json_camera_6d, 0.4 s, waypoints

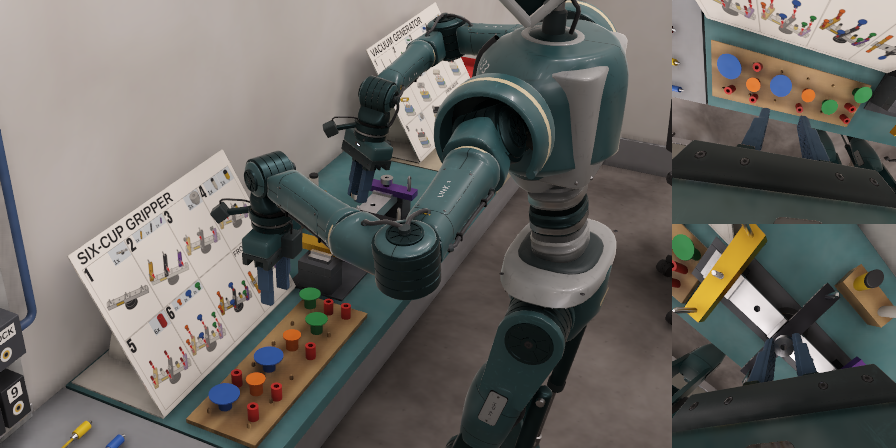R 44 -62 1882, -18 89 42, -49 -45 75, 24. L -98 105 1517, 1 86 50, 45 -45 77, 40. Base. Camera 1027, 0 -86 -50
{"right": {"position": [0.044, -0.062, 1.882], "rotation": [-0.851, 0.073, -0.520, -0.493, -0.448, 0.746], "gripper": 0.024}, "left": {"position": [-0.098, 0.105, 1.517], "rotation": [-0.895, -0.218, 0.389, 0.446, -0.455, 0.771], "gripper": 0.040}, "base": [0.000, 0.000, 0.000]}

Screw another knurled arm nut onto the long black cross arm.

{"right": {"position": [0.045, -0.055, 1.887], "rotation": [-0.853, 0.074, -0.516, -0.493, -0.438, 0.752], "gripper": 0.000}, "left": {"position": [-0.098, 0.105, 1.517], "rotation": [-0.895, -0.218, 0.389, 0.446, -0.455, 0.771], "gripper": 0.040}, "base": [0.000, 0.000, 0.000]}
